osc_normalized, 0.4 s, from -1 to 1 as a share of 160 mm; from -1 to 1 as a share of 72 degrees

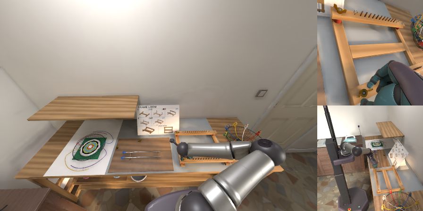R 381 -123 92, -10 15 -98, 53 -83 -18, 13, tips 15 27 124, 15 66 126, 6 43 74, -10 40 66, -21 39 60. Base. Camera 25 135 888, 78 -15 -60, -19 -98 0

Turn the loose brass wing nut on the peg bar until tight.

[-0.006, -0.001, -0.029, -0.001, 0.001, -0.699, 0.73, 0.000, 0.000, 0.000, 0.000, 0.000, 0.000, 0.000, 0.000, 0.000, 0.000, 0.000, 0.000, 0.000, 0.000, 0.000, 0.000, 0.000, 0.000]
